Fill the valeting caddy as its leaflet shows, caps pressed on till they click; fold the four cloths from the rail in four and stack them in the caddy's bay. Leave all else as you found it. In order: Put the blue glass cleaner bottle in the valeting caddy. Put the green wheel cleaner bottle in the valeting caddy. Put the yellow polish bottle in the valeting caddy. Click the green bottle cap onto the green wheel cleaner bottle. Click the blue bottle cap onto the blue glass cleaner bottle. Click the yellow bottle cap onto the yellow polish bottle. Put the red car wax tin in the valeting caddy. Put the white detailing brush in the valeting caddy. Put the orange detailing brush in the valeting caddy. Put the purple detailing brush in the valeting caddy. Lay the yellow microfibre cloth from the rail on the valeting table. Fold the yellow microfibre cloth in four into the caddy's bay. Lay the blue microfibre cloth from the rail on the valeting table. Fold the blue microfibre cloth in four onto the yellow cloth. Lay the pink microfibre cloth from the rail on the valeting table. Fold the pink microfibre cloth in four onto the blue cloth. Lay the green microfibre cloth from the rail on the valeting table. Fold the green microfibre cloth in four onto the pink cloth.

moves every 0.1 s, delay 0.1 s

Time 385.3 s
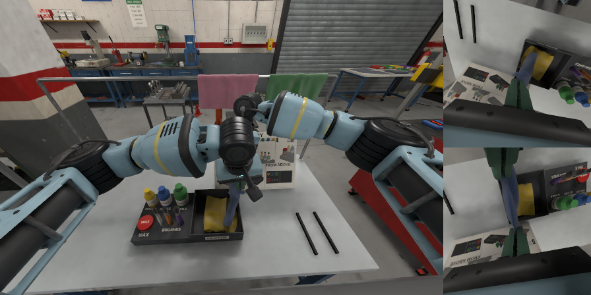C538 R514597349487599491401486494004e585548312 L517596322513597522401514494004e433558307

R506504499500500499500 L506504499500500502500
R508505499500500498500 L507505499
R508505499500500498500 L507506499500500502500e509497500
R505507498500500498500 L506507498
R503509499500500498500 L503507499500500501500
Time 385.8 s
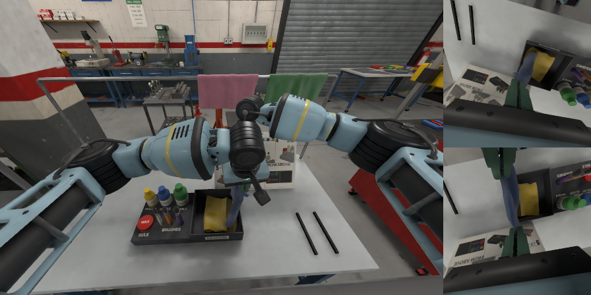C538 R517599349489599491401489494004e587548311 L520599321509597522401511494004e438558308

R500510499 L499510499499500501500
R497510499500500499500 L497511499500500501500
R494511499500500499500 L495511499500500502500
R493511499501500498500 L493511499
R491511500 L491511500
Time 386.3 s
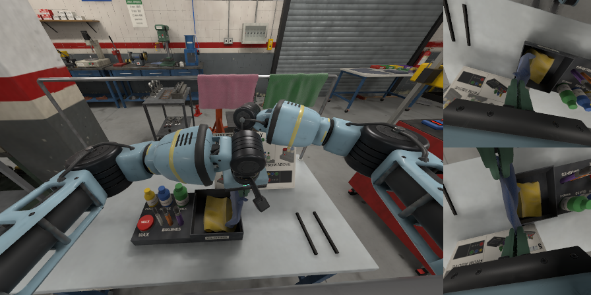C538 R516605348492599490401491494004e586551312 L519604321507597521401509494004e438560307

R489511500500500498500e489501503 L489511499500500502500
R488511499e487501503 L488511499
R488510499500500499500 L487511499500500502500
R487511499501500499500 L487511499
R487512499500500498500 L487513499499500502500
